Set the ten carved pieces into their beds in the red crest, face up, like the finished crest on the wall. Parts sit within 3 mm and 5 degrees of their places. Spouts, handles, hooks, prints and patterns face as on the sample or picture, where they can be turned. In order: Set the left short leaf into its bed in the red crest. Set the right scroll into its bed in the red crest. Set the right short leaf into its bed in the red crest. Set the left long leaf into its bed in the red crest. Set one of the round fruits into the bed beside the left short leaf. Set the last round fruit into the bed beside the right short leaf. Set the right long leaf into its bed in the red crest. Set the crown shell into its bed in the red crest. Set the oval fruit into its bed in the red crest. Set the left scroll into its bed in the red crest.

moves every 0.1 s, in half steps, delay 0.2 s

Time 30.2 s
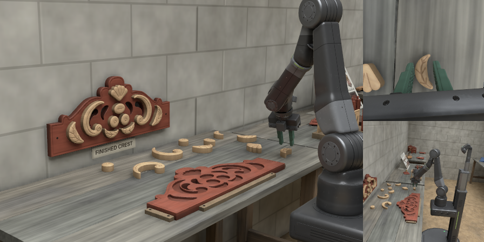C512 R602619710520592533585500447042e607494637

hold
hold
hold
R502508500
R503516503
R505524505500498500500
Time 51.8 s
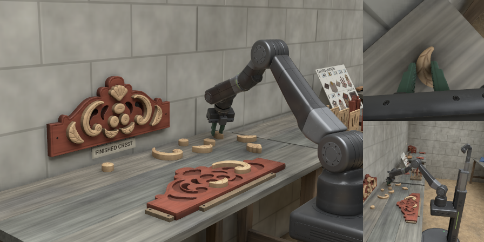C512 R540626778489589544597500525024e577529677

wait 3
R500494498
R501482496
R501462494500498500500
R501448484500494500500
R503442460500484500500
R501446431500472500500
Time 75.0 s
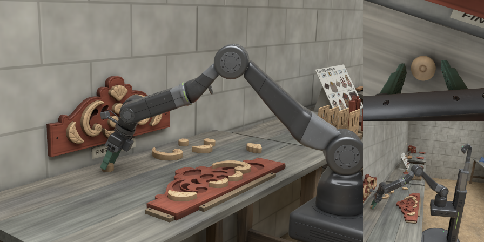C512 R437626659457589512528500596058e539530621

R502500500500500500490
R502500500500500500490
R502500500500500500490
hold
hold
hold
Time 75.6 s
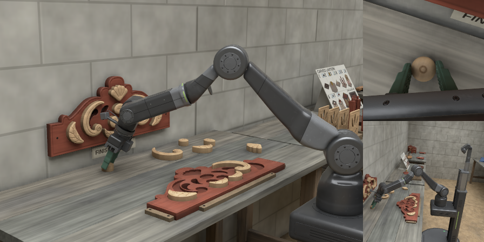C512 R436626659457589512528500596041e539531621

hold
R502490500
R502478500
R507460497
R513448495
R532444485500504500500
R555446475500508500500
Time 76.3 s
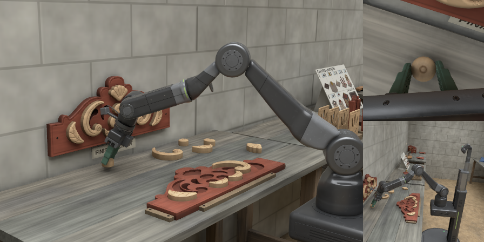C512 R437620659456589512528500596041e540529621

R575456465500510500500
R591472457500512500500
R601486453500514500500
R603494451500514500500
R603498451500514498500
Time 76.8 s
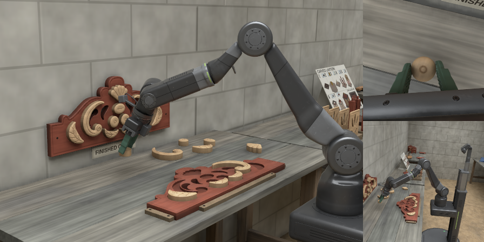C512 R455609650457589516536500593041e555513615

R605498451498514498500
R603498451498514500500
R603500451500514500500
R603500451500514498500
R603500451498514500500
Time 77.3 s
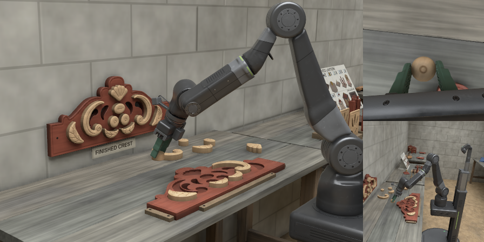C512 R484609637460589522548500588041e575500608

R603504451498514500500
R603508453500514498500
R596510456500512498500
R585514459498510500500
R566514470498510500500
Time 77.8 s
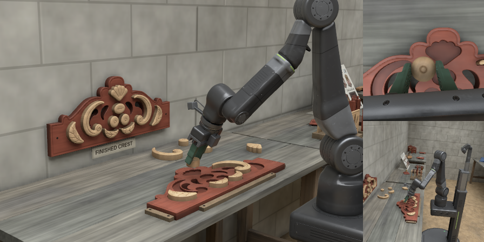C512 R512610623464589527559499580041e594492603

R546512477
R525510487500504500500
R509506498
R502504500
hold
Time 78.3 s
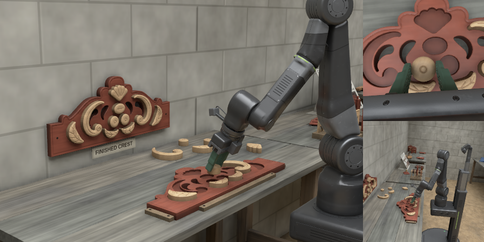C512 R526614617466589529564500576041e603490601

hold
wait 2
R500500502
R498500502
R498500502
hold
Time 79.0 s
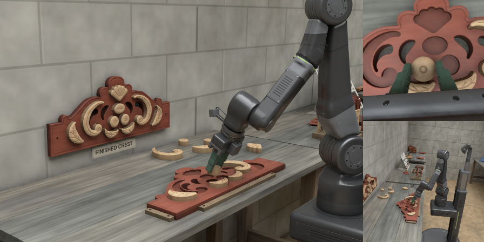C512 R526614617466589529564500576041e602490601

hold
R502508500
R502516502
R502520502498498500500
R502524502
R502522502
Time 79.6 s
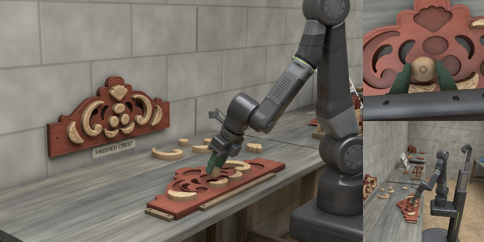C512 R525616617466589529564500577041e600491601

R502516500
R502512500
R502510500
R500508500
R500506500
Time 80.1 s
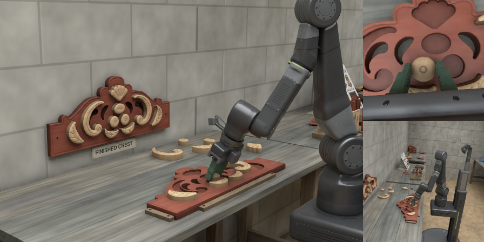C512 R525621617466590528564500577041e594492601

hold
hold
R502502502500500500512
hold
hold
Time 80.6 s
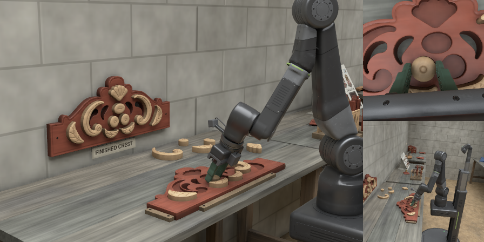C512 R525622617466589528564500577041e593493601

hold
hold
hold
hold
hold
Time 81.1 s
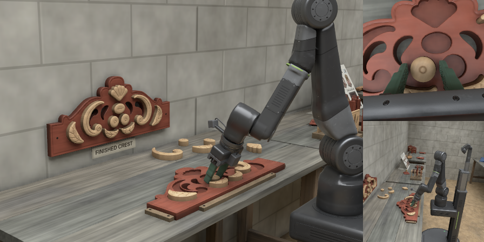C512 R525623617466590528564500577053e592493601

R504490499
R507482495
R512470492
R513462495500500500507
R513458515500498500500
R509460541
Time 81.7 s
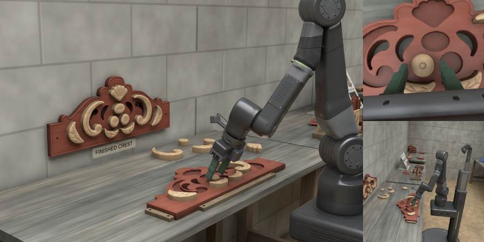C512 R527618616465589528564500577053e598491601

R501468572500496500500
R493480595500494500500
R486492612500494500500
R482500619500494500500
R481502623502492500500
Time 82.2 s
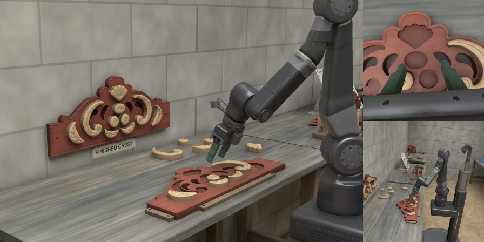C512 R527610633464590526560501580060e608489605

R481500623502492500500
R483502623502494498500
R481502623502494498500
R481502623502494500500
R483502623502494500500
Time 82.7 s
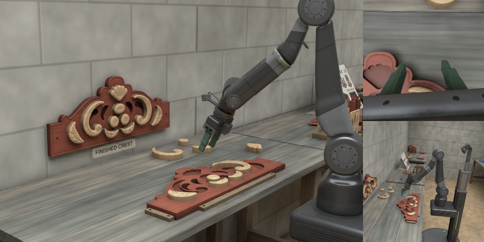C512 R522610667463590524555500584060e598491615

R483502623500494500500
R483502621500492500500
R482502621502492500500
R482504621502494500500
R480510620502494500500
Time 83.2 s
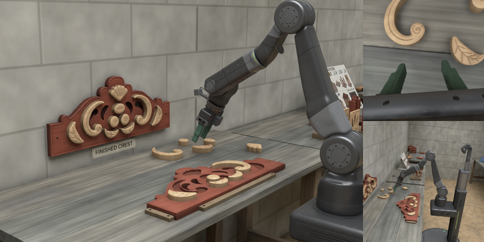C512 R516611700461590521549501587060e587498632

R478514620502494500500
R475518613500494500500
R476522601500494500500
R478522581502496500500
R483520558502496500500
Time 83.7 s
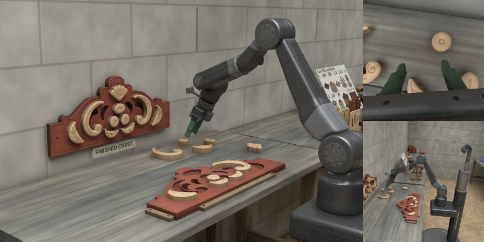C512 R509615733460590518543501590060e576511654

R489514530
R496508509
R498500500
hold
hold
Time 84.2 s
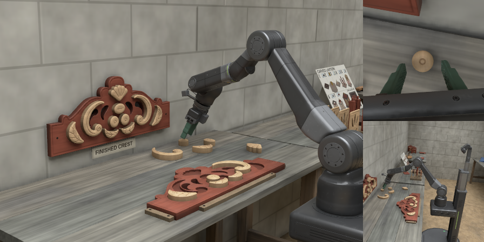C512 R506620744459590518541500591060e571521664

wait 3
R501498496
hold
R501496496
hold
R502498498
hold
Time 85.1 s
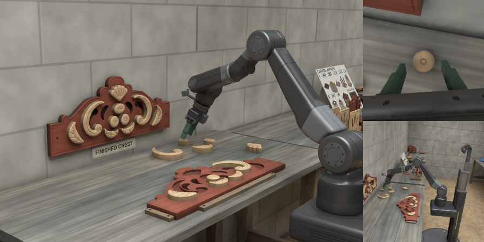C512 R506619744459590518541500591060e571521664

R498506500
R493514503
R489522504
R489526504500500500460
R491520504500500500460
R493512503500500500460
